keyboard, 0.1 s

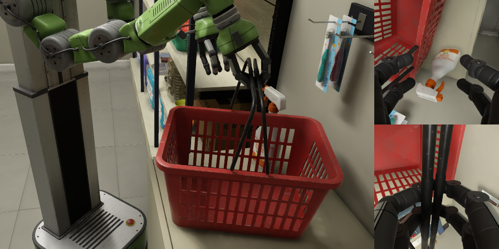R 187 334 765, 55 81 -20, 83 -55 3, 0, tips 18 -7 146, 18 2 146, -18 1 145, -18 -8 147. L 108 399 992, 31 89 -34, -18 40 90, 59, tips 18 37 147, 18 -38 146, -18 -38 147, -18 37 147. Camera 1604, 2 52 86, 100 -5 0

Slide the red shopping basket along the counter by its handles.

R> d3 thumb 0 -4 4 index 0 4 8 middle 0 5 7 ring 0 -5 7
